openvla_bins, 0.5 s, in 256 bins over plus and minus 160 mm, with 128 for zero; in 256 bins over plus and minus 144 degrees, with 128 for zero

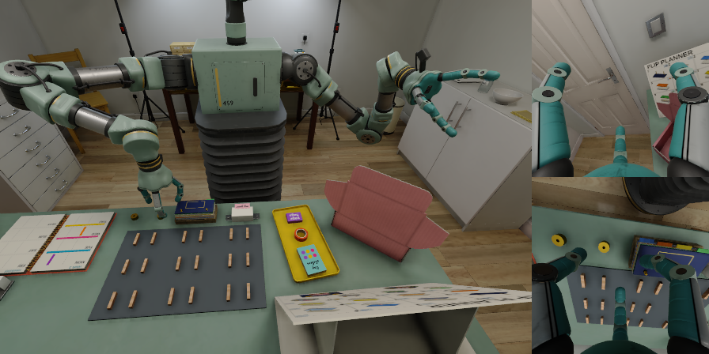R -314 86 761, -1 77 63, 95 20 -24, 77, tips 0 -60 146, 34 20 147, -34 19 147. L 439 -161 561, 29 67 -69, -95 12 -28, 142, tips 0 82 147, 71 -41 147, -71 -41 147. Base. Camera 627, 1 -77 -64

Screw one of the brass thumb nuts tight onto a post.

112 130 129 128 118 120 138 128 128 128 128 128 128 128 128 128 128 128 128 128 128 128 255 128 128 128 128 128 128 128 128 128 128 128 128
